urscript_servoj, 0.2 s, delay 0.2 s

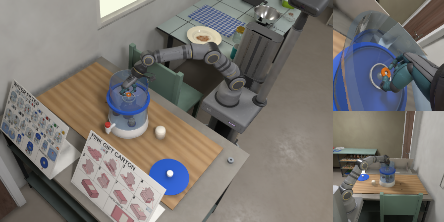R joints 40 38 -1 62 18 47 -29, 543 -346 229, 1 1 -100, 94 -34 0, 13, tips 14 22 90, 14 56 92, 5 38 54. Torso joints 488. Base. Camera 1317 350 1317, -57 -34 -75, -61 78 11
servoj([0.7005, 0.6582, -0.0134, 1.0817, 0.3196, 0.8146, -0.5022])
rq_move(215)
set_thumb([0.014, 0.022, 0.090])
set_index([0.014, 0.056, 0.092])
set_middle([0.005, 0.038, 0.054])
set_torso([0.488])
set_base([0.000, 0.000, 0.0000])

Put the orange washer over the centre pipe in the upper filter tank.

servoj([0.7194, 0.6715, 0.0038, 1.1110, 0.3444, 0.7823, -0.5281])
rq_move(255)
set_thumb([0.013, 0.024, 0.089])
set_index([0.015, 0.052, 0.090])
